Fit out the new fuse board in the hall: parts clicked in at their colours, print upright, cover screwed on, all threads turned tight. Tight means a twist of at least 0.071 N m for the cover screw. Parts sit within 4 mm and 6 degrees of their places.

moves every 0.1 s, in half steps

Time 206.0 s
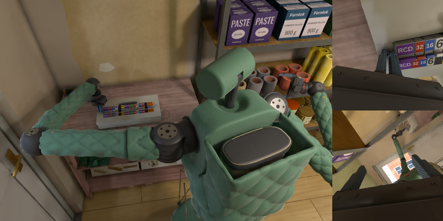C545 R649717516401495513490592463110e708769393 L387771521500600500593500463008e362693399

L500498497500610500500e500496506
L500498497500608500500
L500498497500612500500
L500498497500612500500
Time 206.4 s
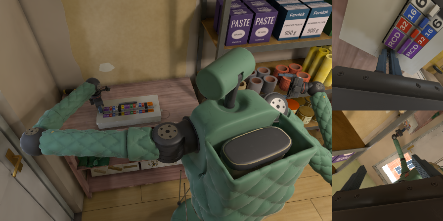C545 R649717516401495513490592463110e708769393 L387771521500600500538500407008e362693399

L500498497500610500500e500494506
L500498497500612500500
L500498497500612500500
L500498497500612500500
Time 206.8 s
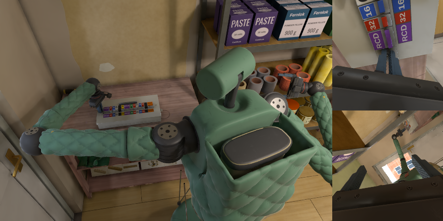C545 R649717516401495513490592463110e708768393 L387771521500600500460500408008e362692399

L500498497500612500500e500496506
L500498497500612500500
L501498499500610500500
L501498499500606500500
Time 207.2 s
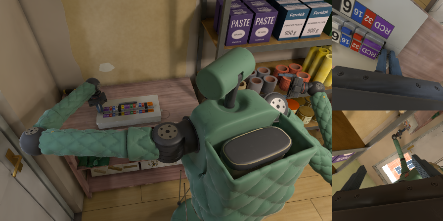C545 R649717516401495513490592463110e708768393 L387771520500600500407500464008e362692399

L501498499500576500500
L501498499500534500500e500496506
hold
hold
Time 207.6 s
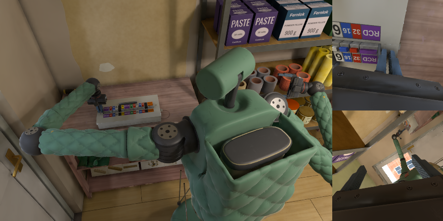C545 R649717516401495513490592463110e708768393 L387771520500600500400500498008e362692399

L501498499500502500510
L501498499500496500505
L501498499500456500500
L500498500500412500500
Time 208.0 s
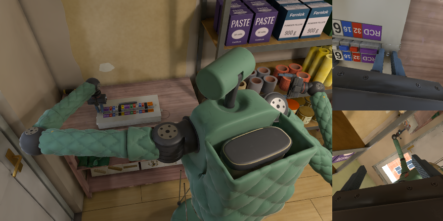C545 R649717516401495513490592463110e708768393 L387771521500600500401500487013e362692399

L499498499500388500500e500498506
L500498497500386500500
L501498499500384500500
L501498499500388500500
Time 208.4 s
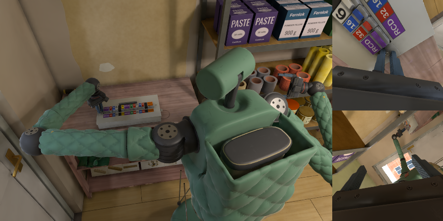C545 R649717516401495513490592463110e708768393 L387771521500600500442500419013e362692399

L501498499500388500500e500498506
L503498497500390500500
L503498497500388500500
L501498499500392500500
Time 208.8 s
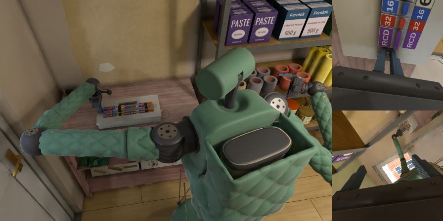C545 R649717516401495513490592463110e708768393 L387771520500600500519500402013e362693399

L500498500500390500500e500500506
L501498499500388500500
L501498499500388500500
L501498499500388500500e500502503
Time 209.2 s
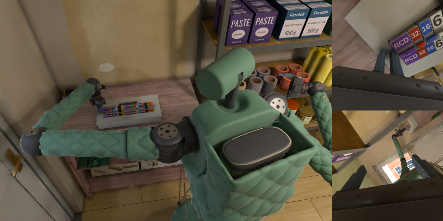C545 R649717516401495513490592463110e708769393 L387771521500600500583500445013e362693399

L501498499500390500500
L501498499500390500500
L501498499500388500500e500504503
L500498497500388500500
